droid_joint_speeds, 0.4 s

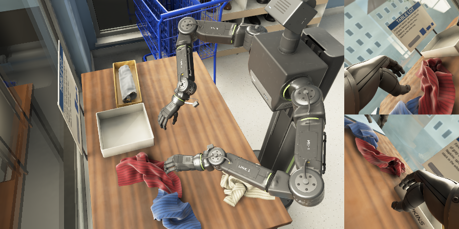R joints 90 39 -117 114 28 -47 82, 515 -67 897, 13 6 -99, 90 42 14, 42, tips 12 12 104, 18 67 105, 4 67 105, -10 67 102, -23 68 92. L joints 65 65 -88 116 2 -32 79, 563 194 946, 47 -18 -86, -81 31 -50, 30, tips 13 -18 104, 18 -61 105, 3 -61 105, -10 -61 102, -23 -63 92. Torso joints 735. Base. Camera 680 776 1906, -14 -66 -74, -97 25 -3

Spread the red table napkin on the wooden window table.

[0.02, 0.00, 0.00, 0.01, 0.03, 0.00, -0.01, 0.48, 0.000, 0.000, 0.000, 0.000, 0.000, 0.000, 0.000, 0.000, 0.000, 0.000, 0.000, 0.000, 0.000, 0.000, 0.000, -0.62, 0.11, 0.18, -0.09, -1.16, 0.02, 0.89, 0.62, 0.000, 0.000, 0.000, 0.000, 0.000, 0.000, 0.000, 0.000, 0.000, 0.000, 0.000, 0.000, 0.000, 0.000, 0.000, -0.009, 0.000, 0.000, 0.000]
